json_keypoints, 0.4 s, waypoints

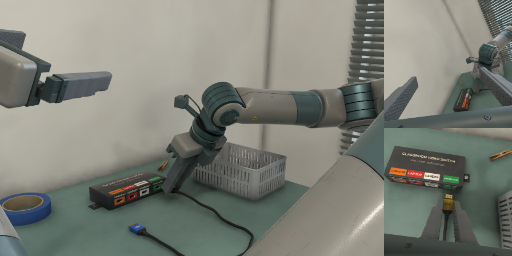R 704 152 35, 55 8 -83, 15 -99 0, 20. L 519 467 350, 62 -78 -7, -75 -56 -35, 128. Camera -22 655 395, 77 -59 -24, -61 -80 2
{"right": {"points": [637.9, 141.6, 134.9, 701.1, 171.4, 35.4, 707.3, 132.1, 35.5]}, "left": {"points": [444.8, 561.4, 357.9, 463.4, 426.0, 323.3, 574.3, 508.8, 375.8]}}

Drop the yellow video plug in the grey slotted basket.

{"right": {"points": [640.4, 119.0, 196.6, 704.0, 138.1, 96.2, 706.9, 118.3, 96.2]}, "left": {"points": [445.3, 561.6, 358.0, 464.0, 426.2, 323.2, 574.8, 508.9, 375.9]}}
